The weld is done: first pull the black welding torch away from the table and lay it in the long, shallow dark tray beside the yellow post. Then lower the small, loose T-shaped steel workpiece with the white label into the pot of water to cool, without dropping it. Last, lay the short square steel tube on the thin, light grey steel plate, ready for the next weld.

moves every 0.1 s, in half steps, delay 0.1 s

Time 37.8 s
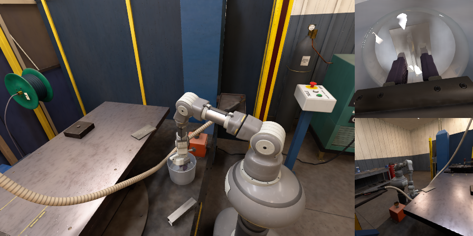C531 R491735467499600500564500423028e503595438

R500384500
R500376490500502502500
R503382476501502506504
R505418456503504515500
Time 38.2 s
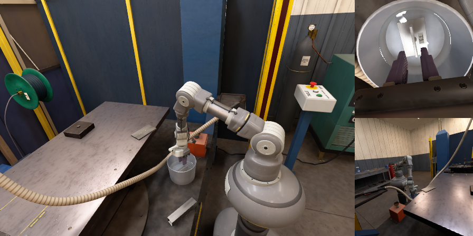C531 R491715466498600500564501423028e506577431

R505456438506504522500
R507488426507506524517
R511500420509506524500
R509504418509504526500
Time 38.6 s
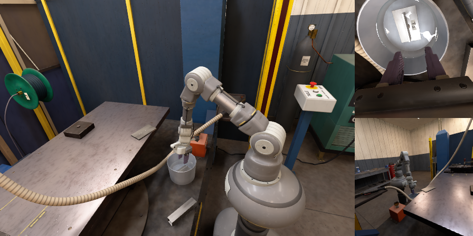C531 R492708455486599504561512421045e522568444

R506506415508504530511
R500510402507502534500
R500518385502500537512
R499522371495496534500e526628571
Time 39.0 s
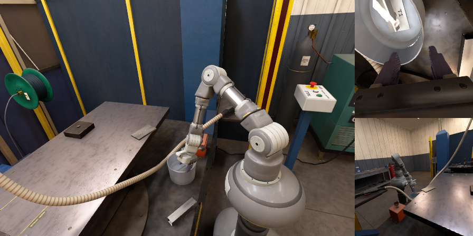C531 R493710437468594511556528422068e538581465

R499524369484494529500e512626552
R500524375474490517500e507600536
R500524385464486507500e506578522
R497530399459484500500
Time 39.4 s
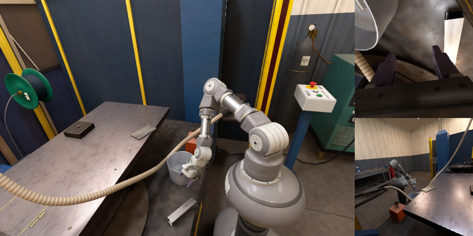C531 R493713418456590501555528421068e539600471

R497538409456486495503
R494556423460488494500
R493568435467490493500e491584502
R493570454478492495500
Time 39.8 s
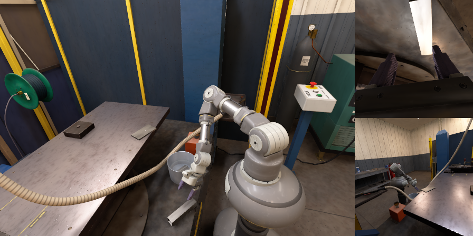C531 R492720402459588476562507422068e538612473

R494558470486496497500
R497542485
R497528495
hold
